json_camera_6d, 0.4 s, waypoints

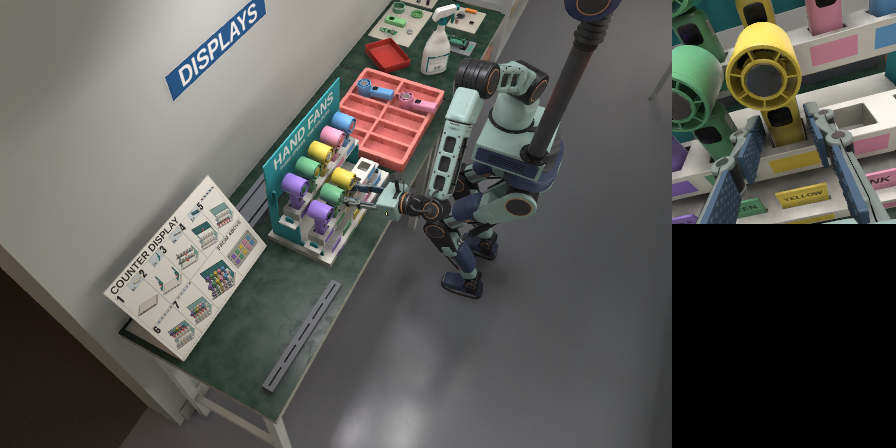R 38 -92 1501, -83 -18 53, 48 -71 51, 45. Base. Camera 1266, 0 -59 -81
{"arm": {"position": [0.038, -0.092, 1.501], "rotation": [-0.283, -0.678, -0.679, 0.482, -0.712, 0.510], "gripper": 0.045}, "base": [0.000, 0.000, 0.000]}

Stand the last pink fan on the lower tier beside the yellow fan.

{"arm": {"position": [0.081, -0.087, 1.478], "rotation": [-0.300, -0.681, -0.668, 0.481, -0.713, 0.510], "gripper": 0.045}, "base": [0.000, 0.000, 0.000]}
